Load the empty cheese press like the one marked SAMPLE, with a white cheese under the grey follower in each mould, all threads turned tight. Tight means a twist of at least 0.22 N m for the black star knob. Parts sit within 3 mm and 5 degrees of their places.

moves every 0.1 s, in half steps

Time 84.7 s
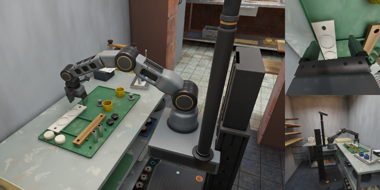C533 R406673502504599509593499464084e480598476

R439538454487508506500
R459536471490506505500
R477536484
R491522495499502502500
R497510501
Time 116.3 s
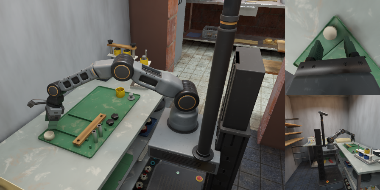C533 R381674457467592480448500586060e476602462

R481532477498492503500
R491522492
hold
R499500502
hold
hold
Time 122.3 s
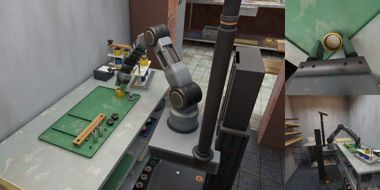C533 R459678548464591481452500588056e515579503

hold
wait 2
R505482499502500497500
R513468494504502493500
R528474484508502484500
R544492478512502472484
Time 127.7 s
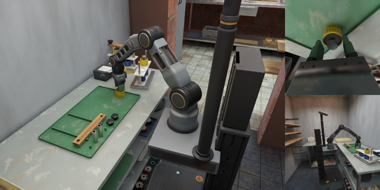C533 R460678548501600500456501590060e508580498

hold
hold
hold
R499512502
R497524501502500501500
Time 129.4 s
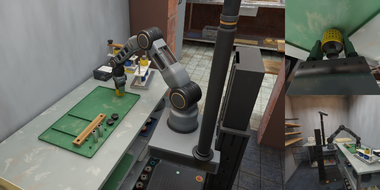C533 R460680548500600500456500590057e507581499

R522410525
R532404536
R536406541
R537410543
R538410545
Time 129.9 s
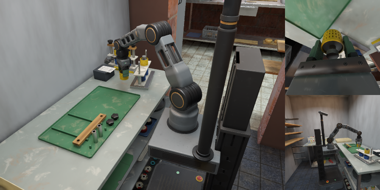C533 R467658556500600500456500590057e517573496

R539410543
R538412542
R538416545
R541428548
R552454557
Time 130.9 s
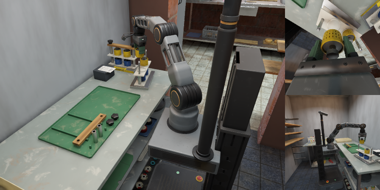C533 R493634587500600500456500590057e526578508

R512584512
R502584504
R500568500
R500550500
R500526500
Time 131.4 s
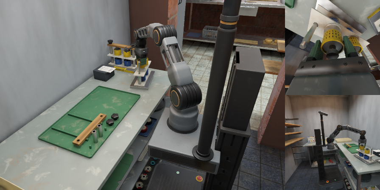C533 R495653588500600500456500590057e525582512

R500510500
hold
R501500498
hold
hold
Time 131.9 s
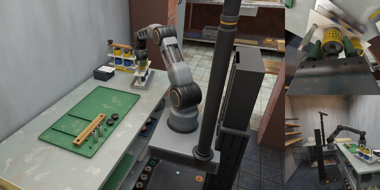C533 R495655588500600500456500590057e525582512

R500510500
R501522498500500500508
R501520498
R500510500
hold
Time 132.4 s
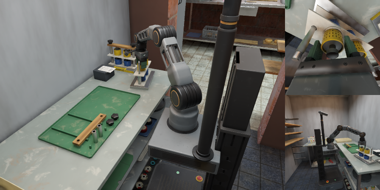C533 R495659588500600500456500590065e525583513

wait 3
R500500500
hold
hold
R500474500
R500446500
R500424500
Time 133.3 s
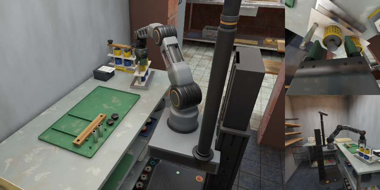C533 R495651588500600500456500590065e525582512

R500416500
R500426500
R500446500
R500472500
R500492500
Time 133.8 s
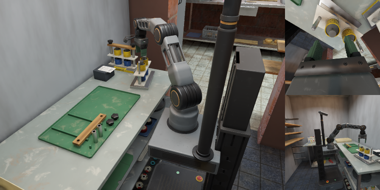C533 R495637588500600500456500590065e526579509

hold
hold
hold
R500500500 B498500505
B493500515
B488500528
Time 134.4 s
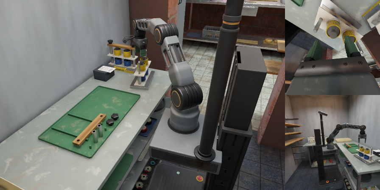C533 R493637586500600500454500589065e526579509

B484499539
R498500499 B480499548
B476499555
B472498562
R498500499 B469498569
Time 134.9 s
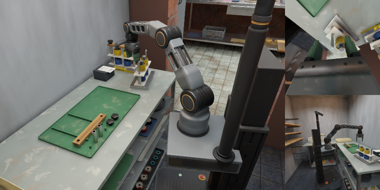C533 R480637566500600500437500577065e528579498

B467498574
B466498576
B465497579
B465497580
B466497577
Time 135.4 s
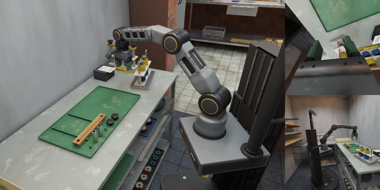C533 R469637533500600500417500556065e535579483

B467497574
B469497570
B471498563
B474498555
R501500502 B478498548
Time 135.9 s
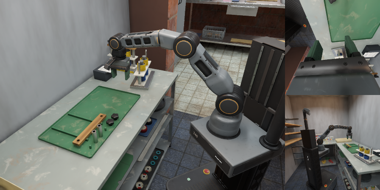C533 R468637505500600500406500533065e545579472

B482499540
B486499529
R500500502 B491499520
B496499511
R500500502 B498499500
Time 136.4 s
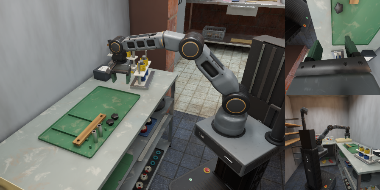C533 R470637496500600500403500525065e549579468

B497499489
B495499478
R500500502 B493499466
B490500457
R500500502 B487500447
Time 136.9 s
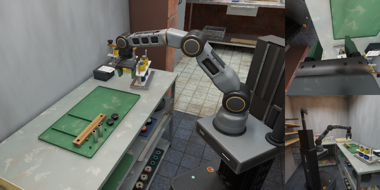C533 R478637513500600500407500536065e553579476

B485500439
R501498502 B484500432
R501500502 B483501425
B482501419
R503500501500502500500 B481501417
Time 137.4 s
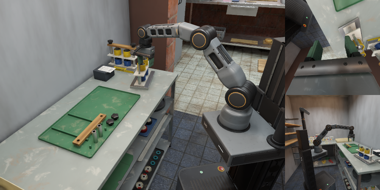C533 R506637550500600500419500559065e568579494

B480501416
B480501415
B481501416
B481501419
B482501423
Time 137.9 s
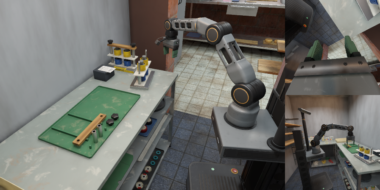C533 R542637579500600500438500578065e590579509

B483501429
R497500500 B485501436
B487501445
R498500499 B489501455
B491501465
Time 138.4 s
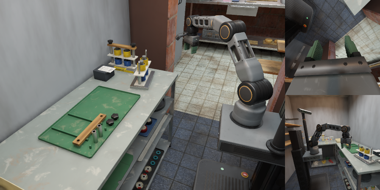C533 R578637595500600500457500590065e609579517

R498500499 B494500476
R497500498500498500500 B497500487
B501500497
B510500501
B522500502
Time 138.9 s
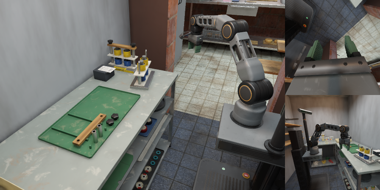C533 R584636599500600500461500592065e611579518

B535501502
B545501503
R497500501 B553501501
B559501498
B562500497
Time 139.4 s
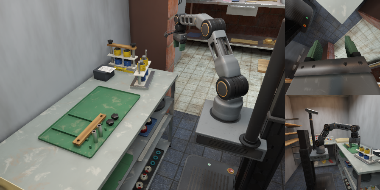C533 R558637609500600500461500592065e588579528

B563500497
B561500498
B556500498
B549500498
B541500498
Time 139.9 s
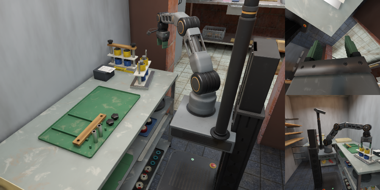C533 R531637622500600500462500592065e559579541

B530500499
B518500499
hold
hold
hold
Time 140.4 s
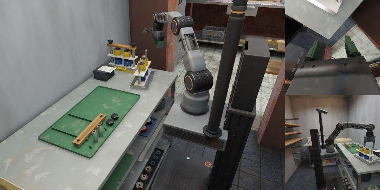C533 R525637625500600500462500592065e551579545

hold
hold
E512509
E539527
E571550
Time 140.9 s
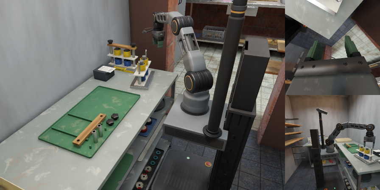C533 R525637625500600500462500592065e551579544

E594566
E598569
E581556
E549534
hold
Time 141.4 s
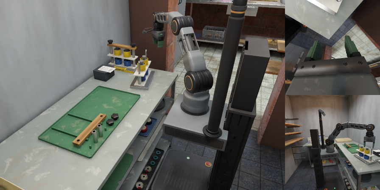C533 R525637625500600500462500592065e551579544

hold
hold
hold
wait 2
R492490486
R482482467500498500500
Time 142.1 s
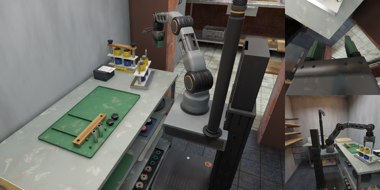C533 R524636624500600500462500592065e551579544

R469486439500496500500
R461496418498494501469
R454500408
R452502405499496503500
R451504403499494503500
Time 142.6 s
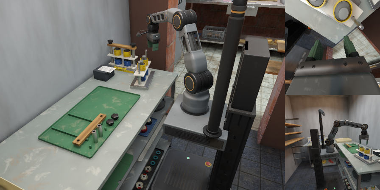C533 R514635602499600500458500591055e551568528

R454502404498494501500
R455502405498494501500
R453504406498494501500
R453504406498496501500
R451502403498494501500
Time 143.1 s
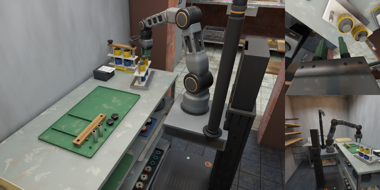C533 R501636575498600499453500588034e553562512

R451502403499494503500
R452506405497494502500
R453512406497496502500
R452518408498496501500
R452522405498494501500
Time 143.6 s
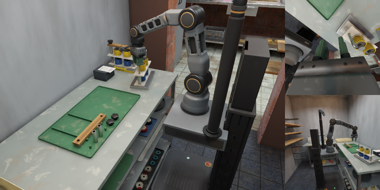C533 R488638549497600498449500586034e554559503

R453524406499494503500
R454526408498496504500
R453526406497494502500
R452524408498494501500
R452524408498496501500
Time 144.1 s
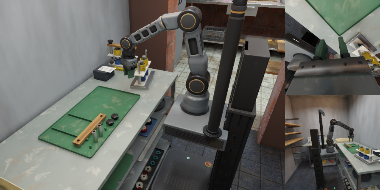C533 R476645523496600498444500583034e551560499

R452524408498496501500
R452526408498494501500
R452524408498494504500
R452524408498494504500
R452524408498494501500
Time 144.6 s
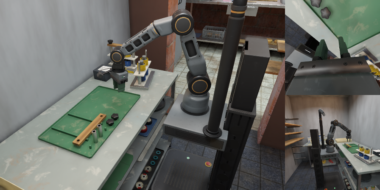C533 R465651500495600497441500581034e541562494

R451526406498496501500
R452526408497496502500
R452526408497494502500
R452526408498494501500
R452524408499494503500
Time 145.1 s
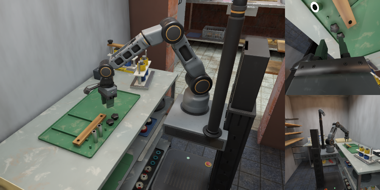C533 R451659472494600495437500577034e528569486

R452524408
R452526408498496501500
R453528414497494502500
R459528427
R472532451498498501500
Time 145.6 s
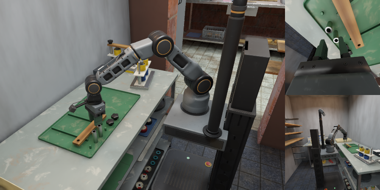C533 R439666448493600494434500575034e516580475

R484534475
R493524488
R498512497
R498504501
hold
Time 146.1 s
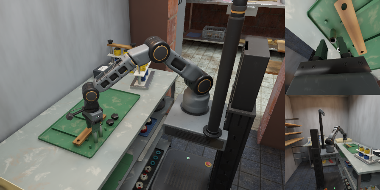C533 R437671444493600493433500574034e513584473

R500500500500498500500
R500500500
hold
R500502500
R500516500501500502500
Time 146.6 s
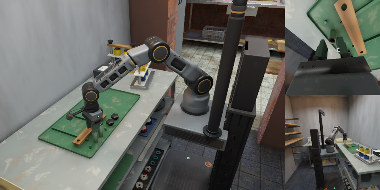C533 R437672444493600493433500574034e513585473

R500532500
R500538500
R500534500498500501482
R501524502
R500512500
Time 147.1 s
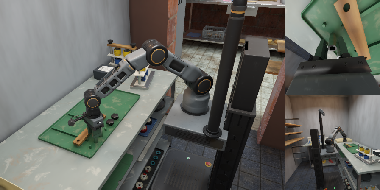C533 R437680444492599493433500574029e510588472

R500504500
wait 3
R500500500500500500495
hold
hold
R500478500
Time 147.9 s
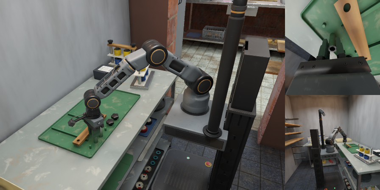C533 R437680444492599493433500574020e510588472

R499452503
R500422504500502500500
R504406510500504500500
R508412521500508500500
R514430538500512500500
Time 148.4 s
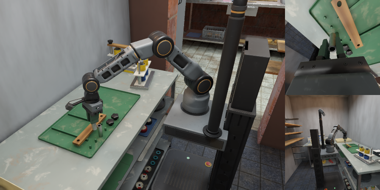C533 R439659447492599493436500577020e517580475

R523452563500522500500
R530466585500530500500
R534472596500534500500
R537474597502534499500
R537474597502536499500
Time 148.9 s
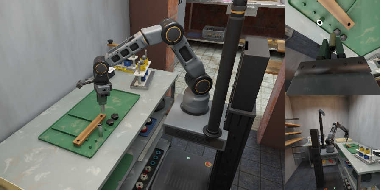C533 R446651469490599496458500591020e528569485

R535474598500536500500
R535474598500534500500
R536474600502534499500
R536474600502536499500
R537476597500536500500
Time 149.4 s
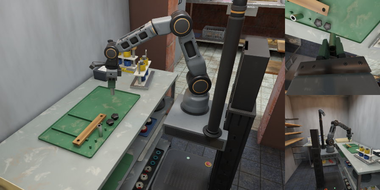C533 R457643499489599500494500600020e540563494

R537474597500536500500
R535474598502536499500
R536474600501536497500
R536474600500534500500
R535474601500534500500
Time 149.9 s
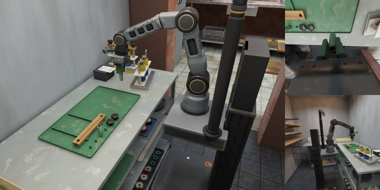C533 R467636525489599503527500596020e548560499

R536474600502536499500
R535474598502536499500
R535474598500536500500
R535474601500536500500
R536474600502534499500
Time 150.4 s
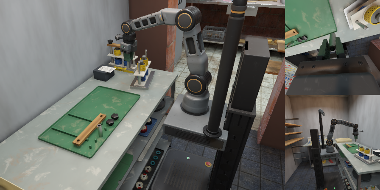C533 R477629553491599506558500582020e551560504

R536474600502534499500
R535476598500536500500
R535480601500536500500
R537486602502536499500
R537492602502536499500
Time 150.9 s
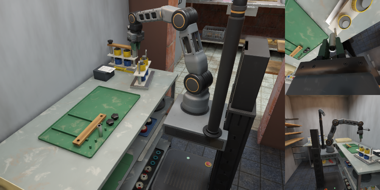C533 R487624580494599509582499558020e548563513

R536494600500536500500
R537496602501536502500
R537496602503536501500
R537496602502536499500
R535498598502534499500
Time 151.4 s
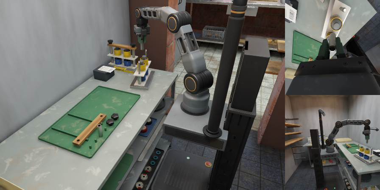C533 R497623608498599510596499527020e544571529

R534500589500532500500
R530504578500528500500
R519516554502520499500
R512526530502512499500
R505518511
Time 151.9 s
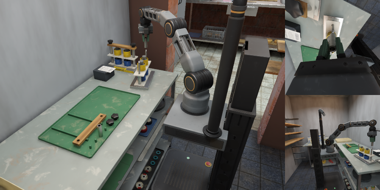C533 R503627623500599511600499507020e542581543

R500508504
hold
hold
hold
R500512500
R500526500
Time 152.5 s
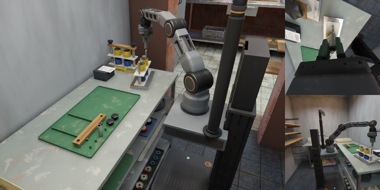C533 R503628624500599511600499507020e542582543

R500530500
R499530498
R499542498
R500554500
R500564500
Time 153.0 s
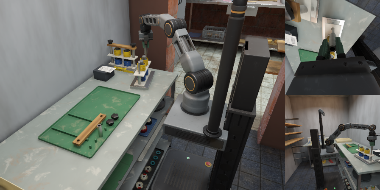C533 R503639624500599511600499507020e542582543

R500568500
R500560500
R500546500500500500510
R500526500500500500509
R500510500
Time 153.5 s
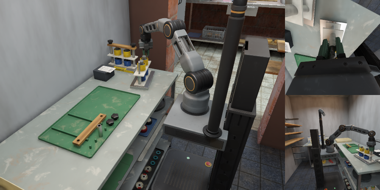C533 R503654624500599511600499508023e541584545

hold
hold
hold
hold
hold
R500478500
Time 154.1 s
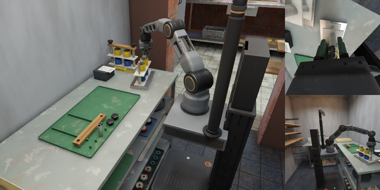C533 R503653624500599511600499508029e541584545

R500452500
R498432497
R496426493
R490442476
R483464454500500500505
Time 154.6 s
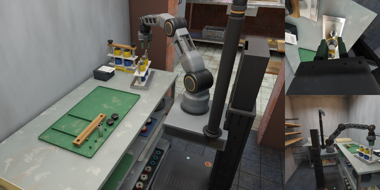C533 R501637620500599511600499507029e542580541

R473482427
R466494408497500499500
R464498400
R464500400497500499500
R463500398
